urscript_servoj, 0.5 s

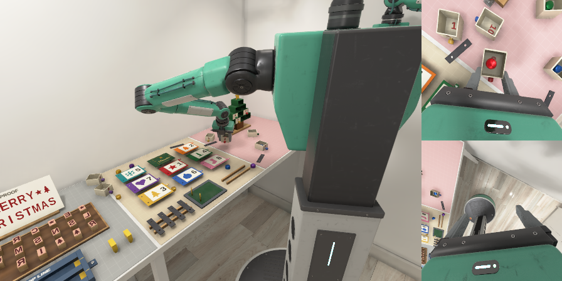R joints 129 58 -108 112 -66 98 -128, 492 -303 1245, 0 0 -100, 0 -100 0, 110. L joints 35 72 -67 119 43 -57 51, 486 377 832, 37 -2 -93, -8 -100 -1, 47. Torso joints 698. Base. Camera -631 201 1366, 88 20 -43, 20 -98 -6
servoj([2.2530, 1.0180, -1.8779, 1.9526, -1.1437, 1.7044, -2.2330]) # right
rq_move(0) # right
servoj([0.6130, 1.2653, -1.1627, 2.0715, 0.7585, -0.9966, 0.8826]) # left
rq_move(147) # left
set_torso([0.698])
set_base([0.000, 0.000, 0.0000])

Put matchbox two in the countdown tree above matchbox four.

servoj([2.2538, 1.0184, -1.8775, 1.9527, -1.1432, 1.7051, -2.2330]) # right
servoj([0.7694, 1.0577, -1.1192, 2.0161, 0.7653, -1.3369, 1.1691]) # left
rq_move(155) # left
set_base([0.000, 0.000, 0.0005])
